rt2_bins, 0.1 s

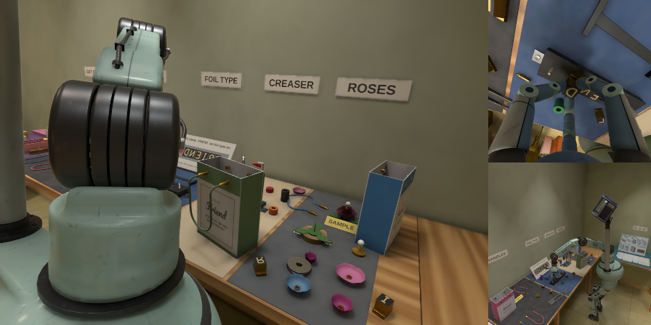R 395 515 63, -4 1 -100, -2 -100 -1, 19, tips 0 -14 145, 18 10 145, -17 9 146. Base. Camera -203 -272 396, 82 49 -31, 53 -85 5

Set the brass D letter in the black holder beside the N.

0 128 127 127 128 128 128 246 128 128 128 128 128 128 128 128 128 128 128 128
